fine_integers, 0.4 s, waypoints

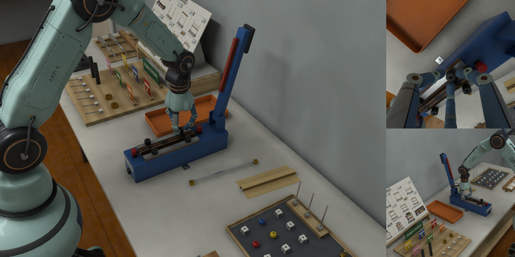R 453 90 105, 0 0 -100, 26 -97 0, 25, tips 0 -21 146, 17 10 146, -18 10 146. Base. Camera 13 -769 863, 39 68 -62, 87 -49 0
45271,9043,10541,-31142,-4069,-7,2483,0,-2051,14607,1735,991,14599,-1809,1019,14647,0,0,0

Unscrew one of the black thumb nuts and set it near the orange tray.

45272,9041,10284,-30951,5313,0,1701,0,-1651,14607,1435,791,14599,-1409,819,14647,0,0,0
